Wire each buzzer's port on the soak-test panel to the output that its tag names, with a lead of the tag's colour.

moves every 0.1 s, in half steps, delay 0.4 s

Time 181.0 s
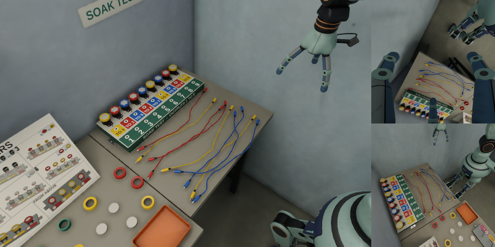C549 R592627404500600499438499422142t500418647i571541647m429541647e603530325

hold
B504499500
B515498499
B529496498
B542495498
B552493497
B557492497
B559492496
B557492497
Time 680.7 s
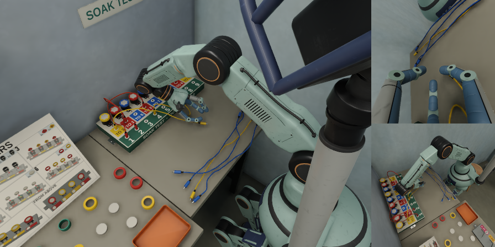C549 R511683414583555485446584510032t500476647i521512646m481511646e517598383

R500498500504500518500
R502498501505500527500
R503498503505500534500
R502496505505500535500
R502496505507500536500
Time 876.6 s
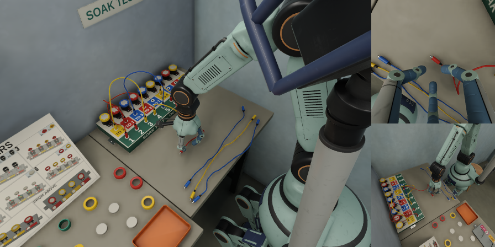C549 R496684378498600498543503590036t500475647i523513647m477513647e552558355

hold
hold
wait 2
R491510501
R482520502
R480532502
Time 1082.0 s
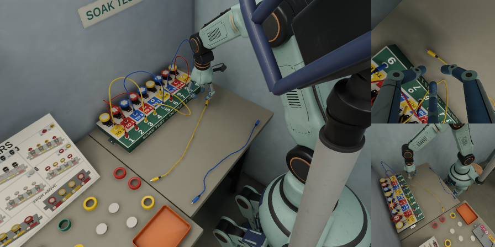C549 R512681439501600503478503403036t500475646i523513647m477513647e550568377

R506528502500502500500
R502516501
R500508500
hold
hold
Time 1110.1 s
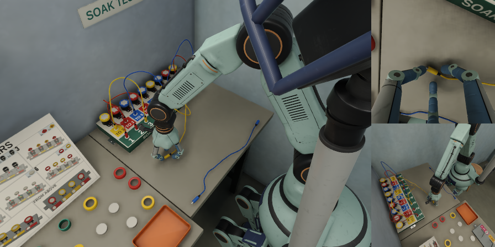C549 R478693372498600498576502564035t500475647i523513647m478513646e536566357

hold
hold
Rm501500500
hold
hold
Rm501499500
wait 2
R500508500i492495501m508495501
R500516500
R502512501i491495500m508496500
Ri494496499
R500502500i494496499
Ri497498499
hold
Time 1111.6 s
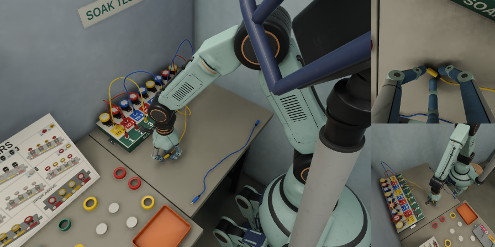C549 R478695372498600498576502564025t500475647i517510648m485508647e535567357

Ri499500499
Rm501499500
Rt500500499
Rm501498500
R502500501496500505500
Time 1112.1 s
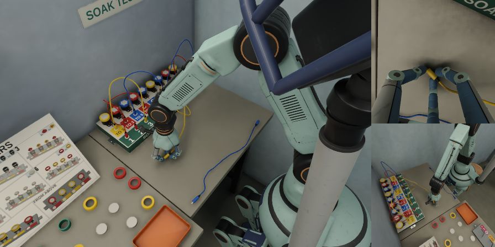C549 R478695372498600498576502564019t500475647i512507647m488507647e535567357

R502498501490500509500
R504498501483500518500
R503498503479500524500t500500501i500500501m500501500
R507498504476500528500t500501501m500502499
R507498504475500529500m500503499
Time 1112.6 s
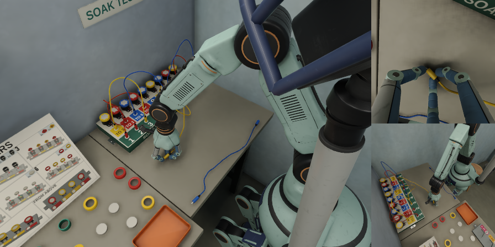C549 R478695372496600496576506564018t500475646i512507646m488506647e536567357

R504498506475500529500m500501499
R502498505475500529500i499500499
R501500503481500525500
R499500502491500514500m500499501
R500500500
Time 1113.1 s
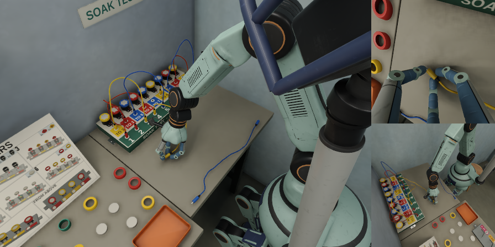C549 R479694372473593476572536560019t500476647i512507647m488508646e541565362

Ri500499499
hold
hold
Ri500499500
Ri500500501
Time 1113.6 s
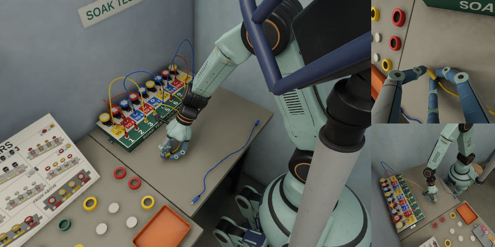C549 R478694372460585466566552555019t500476647i512507647m487507647e542567366

R500500500497500503500
R501502503490500511500
R502502505485500520500
R502500505481500523500
R503500503481500523500
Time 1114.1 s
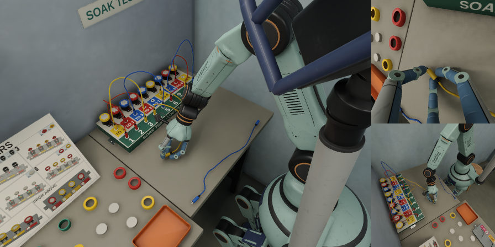C549 R478694372460585466565553554019t500476647i512507647m488507647e542567366

R503502503481500523500
R503502503480500523500
R503502503480500523500
R503502503485500520500
R502500501492500510500
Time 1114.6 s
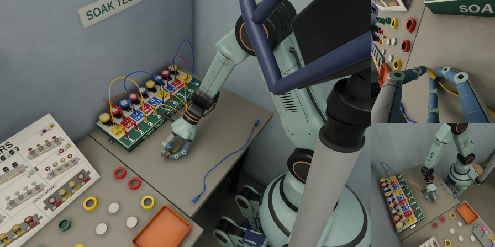C549 R479694373445570455554571545019t500476647i512507647m488507647e541570373

R500500500497500503500t500499500
hold
R500500500
hold
Rt500511500
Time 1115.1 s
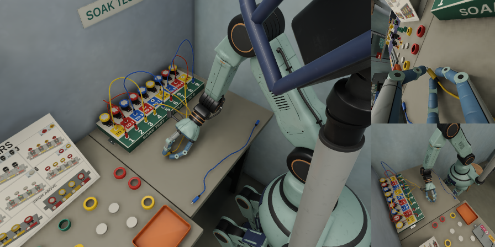C549 R479693373435555447542584535019t500476647i512507647m488507647e538577382

hold
hold
hold
hold
hold
hold
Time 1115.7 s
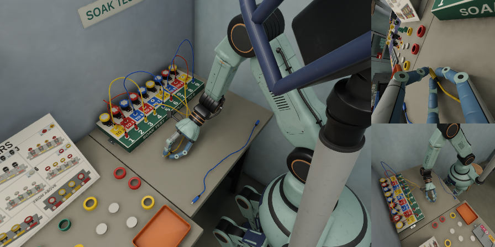C549 R479693373435554446542584535014t500484647i512507647m488507647e538577382

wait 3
Rt500506499i495497499m505497499
R500498500
R500494500t500501499i498499499m502499499
R500488500t500507495i489494493m511494493
R500482500t500515491i479488486m520489486
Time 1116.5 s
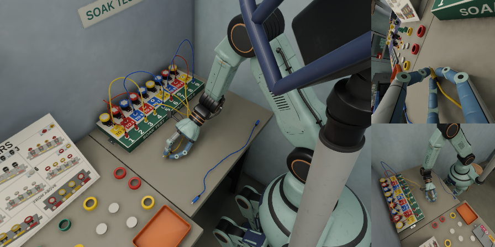C549 R479693373435554446542584535013t500485647i512507647m488507647e538577382

R500476500t500521487i473485479m526486480
R500474500t500520489i474486481
R500472500m525487482
R500476500t500518489
R500480500i474486480
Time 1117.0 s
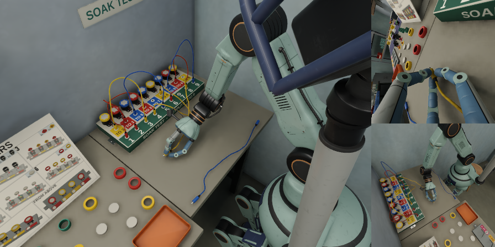C549 R479691373435554446542584535007t500489646i510505646m490505646e540576381

R500486500m525488482
hold
R500498500
hold
hold
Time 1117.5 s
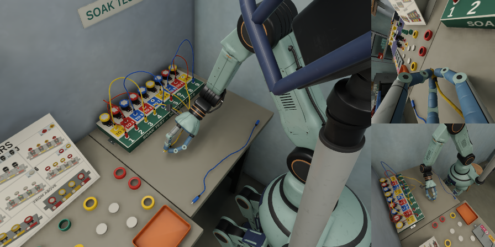C549 R479684373435554446542584535005t500490645i510505646m490505645e543571377

hold
R503496503501496498500
R506488506503492497500
R509478510506484496500
R513470513507474492500
R517460518510466489500
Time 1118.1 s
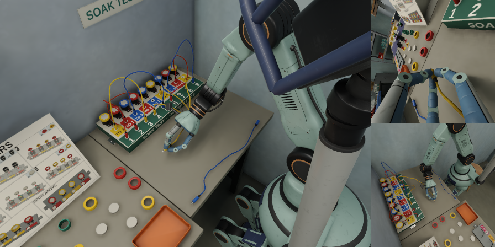C549 R479683373436554446542584535005t500490645i510505646m490505645e543571376

R522454522513464487500
R525452526514466490500
R527454526513468492500
R526458528513466492500t500517490i473487480m525489483
R526460530513466492500
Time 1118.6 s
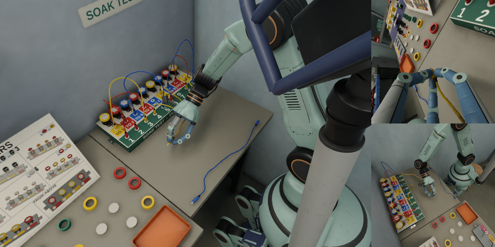C549 R483675377453563438538578550005t500490645i510505646m490505645e546568374

R528462531513466492500
R529464531515466493500
R531466534516464495500
R530468536516466497500
R531470538516466497500t500518489i475486481m525486482
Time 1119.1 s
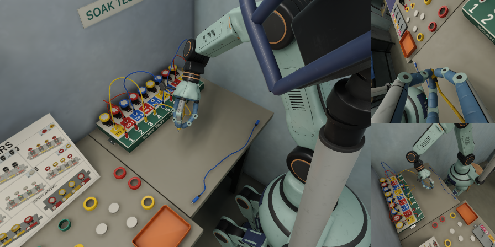C549 R491664384478574436525568569005t500490645i510505646m490505645e549565371

R533472539516464497500
R533476539515464499500
R531478540515466501500
R533478541516466501500
R534478541516466501500
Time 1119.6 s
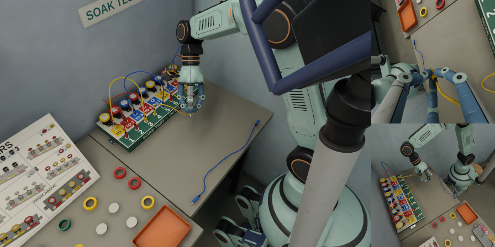C549 R501655395501583445502555583005t500490645i510505646m490505645e550564369

R535480540516466501500
R534478541516466503500
R531478540515466505500
R530478542514466507500
R529480544514466507500
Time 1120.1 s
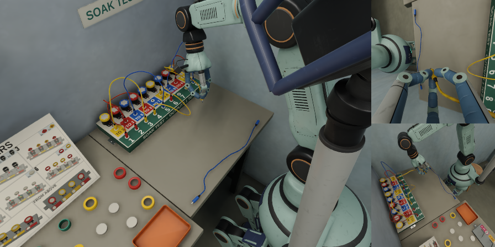C549 R510649406515590460473543586005t500490645i510505646m490505645e552562368

R527480545514466507500
R524480548514466509500
R521480550514466509500
R516480552512466508500
R513482553511466510500
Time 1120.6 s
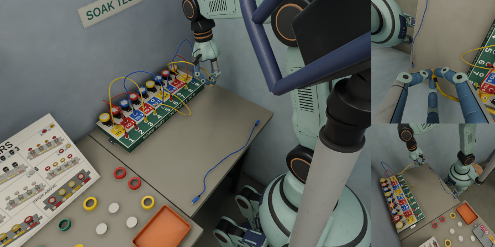C549 R519644418519596479444528578005t500490645i510505646m490505645e556560364

R509484554511466512500
R506482555511466512500
R503484554510466514500
R500486555508466513500
R498486556508466513500
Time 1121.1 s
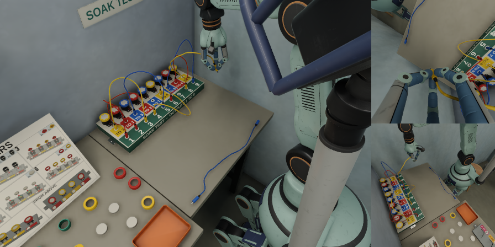C549 R523638433513599495419514558005t500490645i510505646m490505645e559558363

R496488556507466515500
R491488556506466515500
R487488555504466514500
R481492555503466516500
R475494553503466516500
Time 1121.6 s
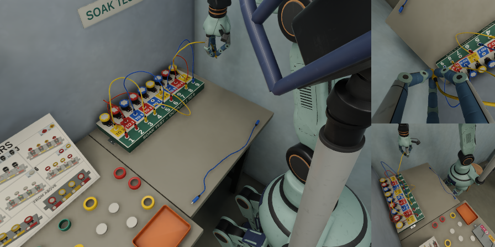C549 R523634449500600505404499529005t500490645i510505646m490505645e560559367

R472494550503466516500
R467496548500466517500
R464498545499466516500
R460500543499466516500
R455502539497466516500
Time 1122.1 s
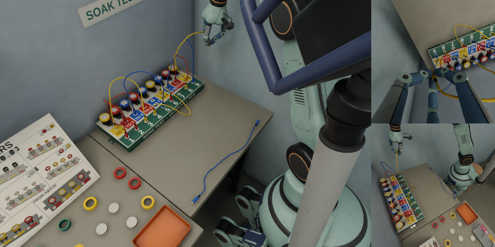C549 R518632464484599505401484497005t500490645i510505646m490505645e559565377

R456502536497470514500
R461502529499480510500
R465502522498490506500
R476502515499496504500
R484502509
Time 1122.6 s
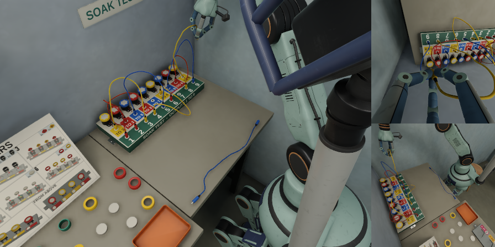C549 R507631475470595495411470467005t500490645i510505646m490505645e556577394

R492500504
hold
hold
R501506503
R499512502
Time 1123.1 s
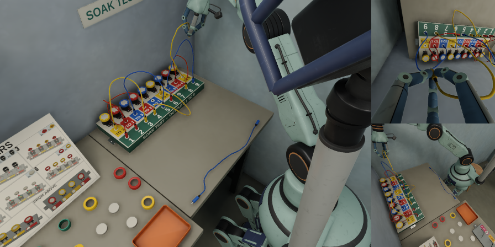C549 R500632480466594492415466461005t500490645i510505646m490505645e552591405

R499522502499500497500
R497532501
R497542501499500497500
R497546501
R497548501498500499500
